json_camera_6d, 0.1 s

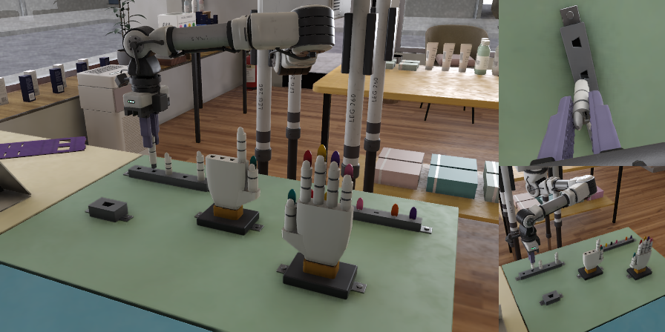R -229 -59 1089, 1 93 38, 41 -35 84, 15. Base. Camera 459, -1 -92 -38
{"arm": {"position": [-0.229, -0.059, 1.089], "rotation": [-0.913, -0.147, 0.381, 0.408, -0.348, 0.844], "gripper": 0.015}, "base": [0.000, 0.000, 0.000]}

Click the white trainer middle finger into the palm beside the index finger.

{"arm": {"position": [-0.216, -0.074, 1.049], "rotation": [-0.913, -0.147, 0.382, 0.409, -0.348, 0.844], "gripper": 0.000}, "base": [0.000, 0.000, 0.000]}
